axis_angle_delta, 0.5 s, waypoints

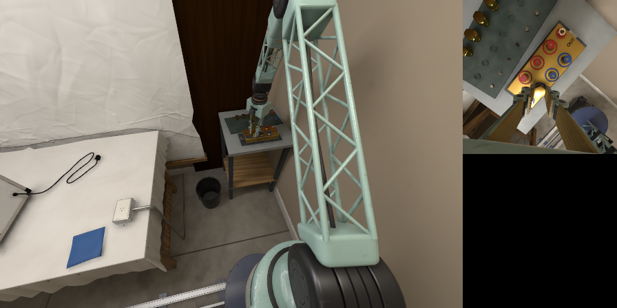R 846 -132 87, 0 0 -100, -85 -52 0, 28. Camera 55 194 859, 63 -13 -77, -20 -98 0

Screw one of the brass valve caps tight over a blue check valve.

position: 0.0 0.0 0.0; rotation: 0.00 0.00 -1.00 43.6; gripper: 1.9
